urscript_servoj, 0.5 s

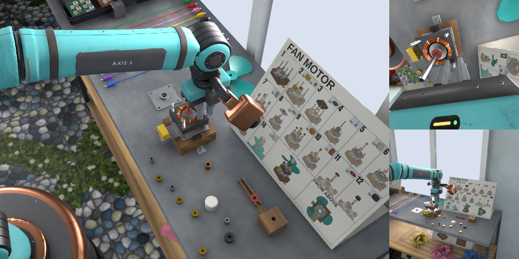R joints -9 7 99 0 74 83, 714 100 113, 0 0 -100, 96 28 0, 18. Camera 542 -517 926, 13 57 -81, 97 -23 0
servoj([-0.1532, 0.1225, 1.7219, -0.0034, 1.2953, 1.4448])
rq_move(213)

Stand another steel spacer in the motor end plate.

servoj([-0.1514, 0.0998, 1.6797, -0.0033, 1.3600, 1.4427])
